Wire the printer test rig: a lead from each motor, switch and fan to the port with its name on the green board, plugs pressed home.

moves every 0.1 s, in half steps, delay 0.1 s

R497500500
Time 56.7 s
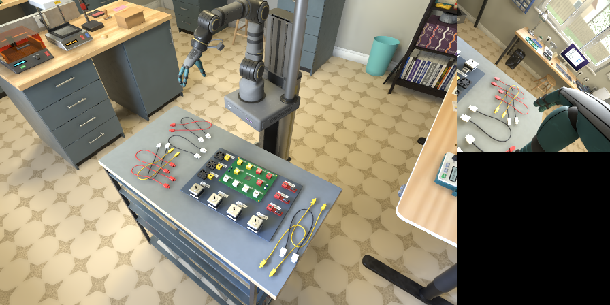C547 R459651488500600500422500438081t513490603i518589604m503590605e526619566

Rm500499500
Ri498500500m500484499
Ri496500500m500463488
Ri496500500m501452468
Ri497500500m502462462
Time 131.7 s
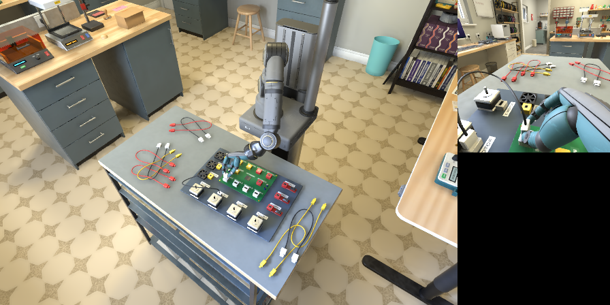C547 R488715419456571445425506566005t509528604i514552605m505538552e537629485

R497492500t503512496i501491497
R498488501t503508498i501495499
R498484501m500499501
R498484501t503507498i501493498m500499502
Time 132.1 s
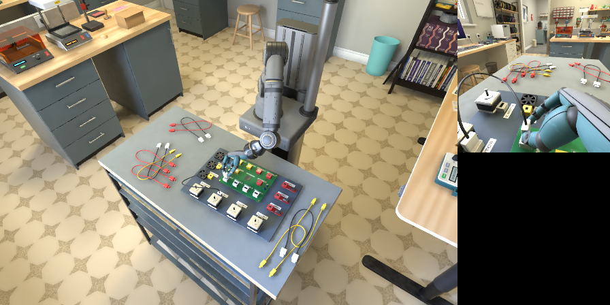C547 R488713419456571445425506566005t509528604i513554606m505538552e537628486

R498488501
R498492501
hold
hold
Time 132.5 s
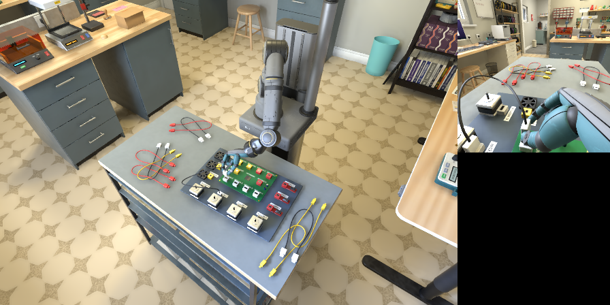C547 R488711419456571445425506566005t510528604i513554605m505537554e537628488

hold
R500488500
R500474503
R505454516503494497500
R512444531511486494500
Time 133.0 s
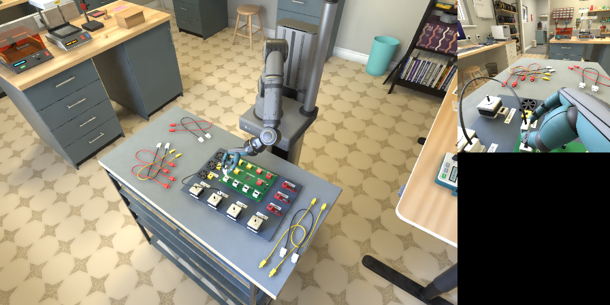C547 R488709419456571445425506566005t510528604i513554605m505537554e537627489

R520450548517476489500
R524468558524472486500t500509498i501491498
R524488558530472483500t500510497i501490497
R521498552535476480500t501511497i502489497m500500499
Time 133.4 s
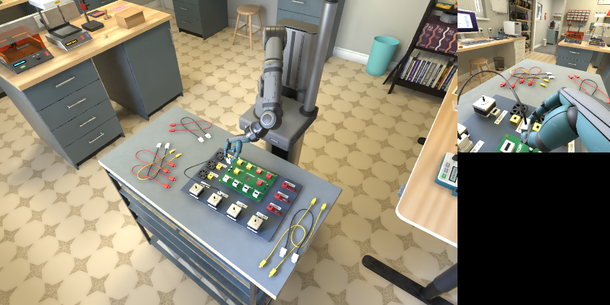C547 R492701427469579448417504556005t509528604i513554606m505537554e537621502

R518502542538480480500t502512496i502487496
R515502534538482480500t502514496i502486496m500501499
R514500530539482481500t503514495i502486495
R511500527542484482500t503512496i502488496
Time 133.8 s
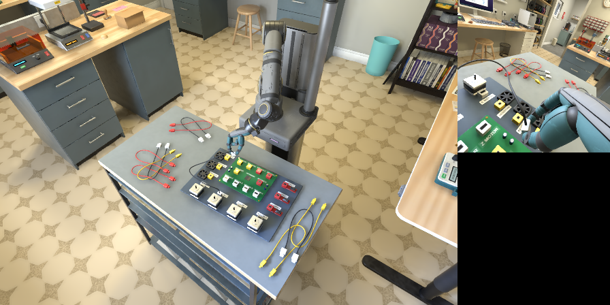C547 R496702435485592464411503545004t508528604i513553606m505538553e538620509

R510500525542486482500t503508498i501492498
R509502521543488483500t503506498i500494498
R509502521543488483500m500499501
R509504518543488483500t503507499
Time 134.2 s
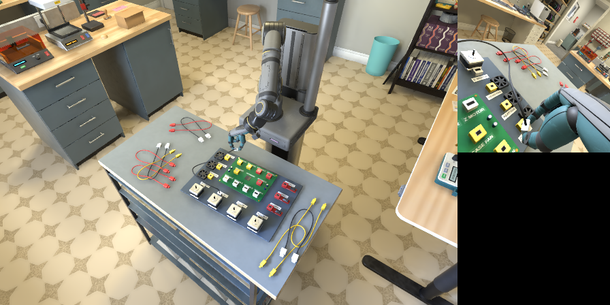C547 R499702441498600492407502537005t508528604i514553605m505538553e537620507

R509508518543488483500
R508512517544490485500
R508518517546490486500
R507524515544490488500
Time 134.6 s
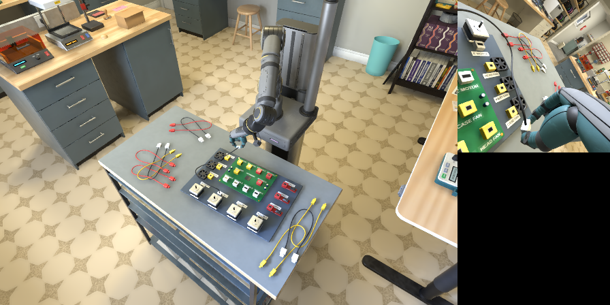C547 R501704445507599515405501532005t509528605i513553605m505537554e536621502

R507528515544490488500
R507532515544490488500
R507536515544492488500
R508540517544492488500
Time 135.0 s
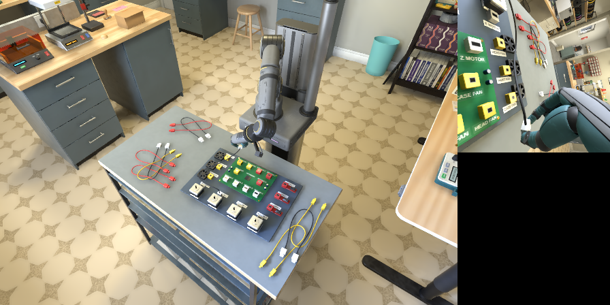C547 R503709449512588545403500526005t509528605i513553605m505537554e534626490

R508542517544492490500
R508542517541490490500
R508540517533492494500e502532455
R506538521522496495500e505524468
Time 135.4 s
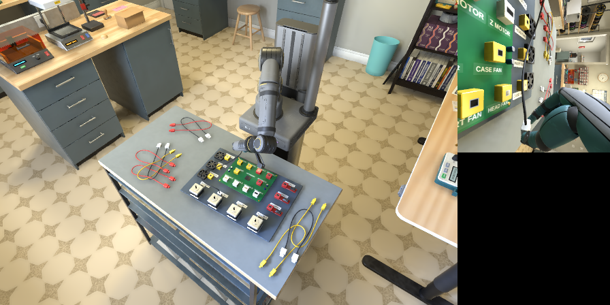C547 R505715452514575565402500521005t509528605i513553605m505537554e533631482

R506536523512498498500
R504534525
R502528522
R500520516
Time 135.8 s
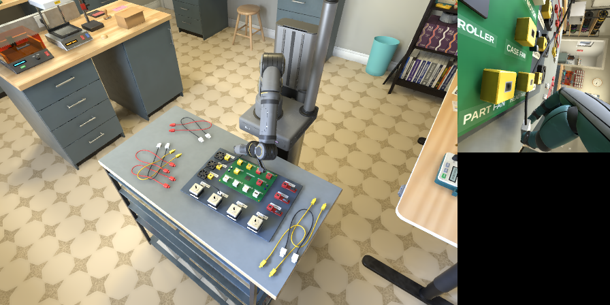C547 R506722456514569571402500520005t509528605i513553605m505537554e533635478

R499510508
hold
hold
hold
Rt501504499i500497499
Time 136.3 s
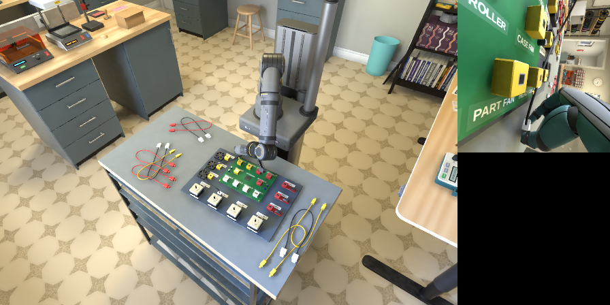C547 R506724457514570570402500520005t509528605i513553605m505537554e533635477

Rt499500500i500499500
Rt500499500i500501500
Rt500498500i500501500
Rt500498500i500502500
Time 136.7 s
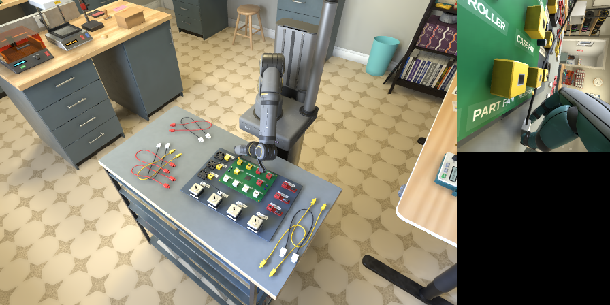C547 R506724457514570570402500520007t508526605i513555606m505537554e533635477

Rt500497500i500503500
Rt502490500i500508500m500500503
Rt503492500i500506500m500500505
Rt503494500m500500505
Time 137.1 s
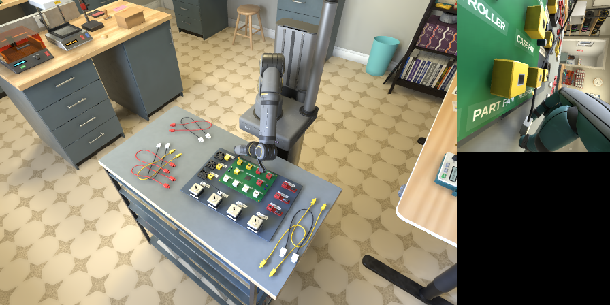C547 R506724457514570570402500520015t509521605i513560606m505537555e533635477

Rt502498500m500500505
Rm500500504
Rt501500500
R498498501
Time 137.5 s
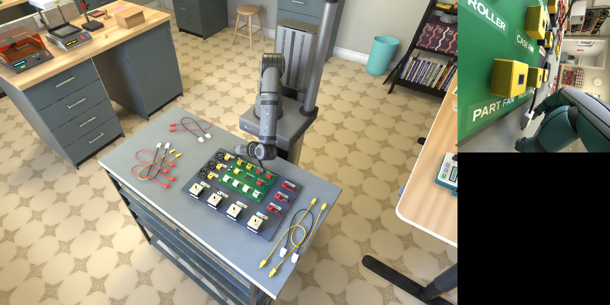C547 R506724457514570570402500520020t512517605i513562606m505537561e533635477

R497494500m500500501
R498488494
R496480485
R493468472
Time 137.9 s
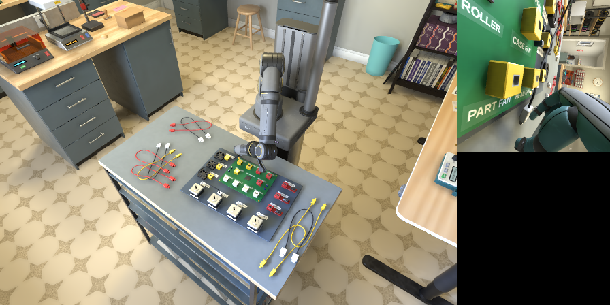C547 R506722457514570570402500520020t512517605i513562606m505537562e533635478

R490452459
R486440454499498498500
R486434463496494498500
R483438488491488495500
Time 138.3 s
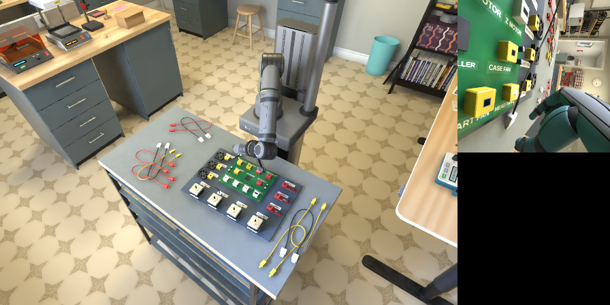C547 R504713449514570570402501519020t512517605i513562606m505537562e533634478

R482448522484480490500
R482462551480474485500
R481472566478470482500
R480478570479470481500
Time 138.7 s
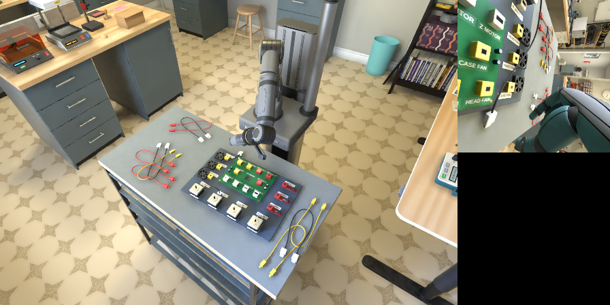C547 R501706453510576564401508507020t512517605i513562606m505537562e533627488

R478480572480470478500
R478480572480470478500
R479482573481470477500
R480484565484476480500
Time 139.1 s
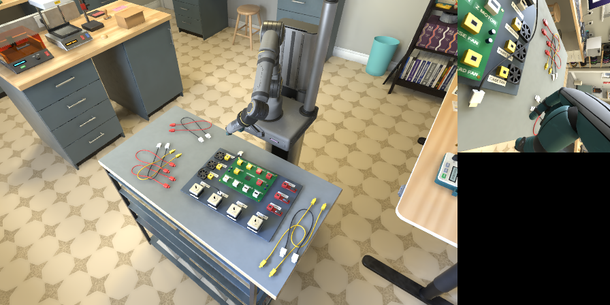C547 R497702467509583555404522483020t512517605i513562606m505537562e537619515

R483486549489482483500
R488490530494488489500
hold
hold
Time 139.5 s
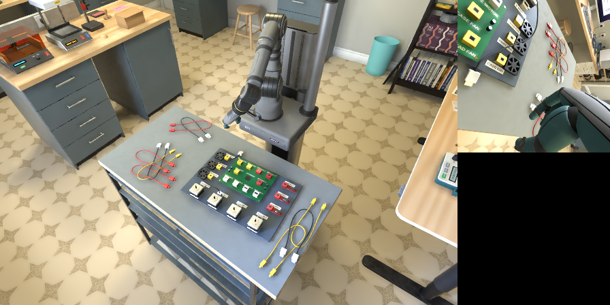C547 R495700474511585551408528474020t512517605i513562606m505537562e540619525

hold
hold
hold
Rt500499500
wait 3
R486494486503500503500
R472488469505502509500
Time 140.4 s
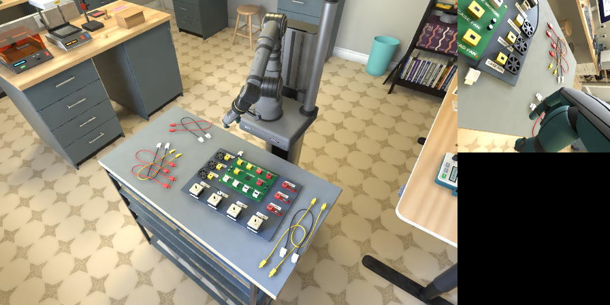C547 R495700474511585552408528473020t512516605i513562606m505537562e540619525

R450478441505502516500
R433472420505504522500
R423466408496506524500
R420466408488510523500
